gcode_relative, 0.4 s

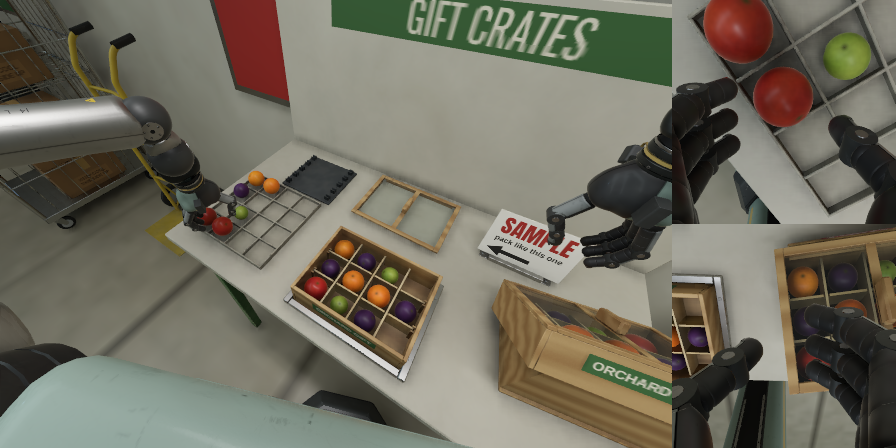R 438 -310 277, -1 0 -100, -26 -97 0, 30, tips 0 -24 144, 23 23 146, 0 23 146, -23 23 146. L 518 430 88, 19 9 -98, 54 -84 3, 65, tips 0 42 145, 23 -40 147, 0 -41 147, -23 -40 146. Base. Camera 130 16 609, 63 13 -77, 20 -98 0

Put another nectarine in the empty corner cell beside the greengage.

T1 G91 G1 X0.1 Y-0.1 Z-0.1 A0.0 B0.0 C0.0 S29.9
T2 G91 G1 X7.3 Y1.2 Z-34.8 A0.0 B0.0 C0.0 S46.7
T2 M100 (thumb) 0.0 -10.7 0.0
T2 M100 (index) 0.0 10.6 0.0
T2 M100 (middle) 0.0 11.1 0.0
T2 M100 (ring) 0.0 10.8 0.0
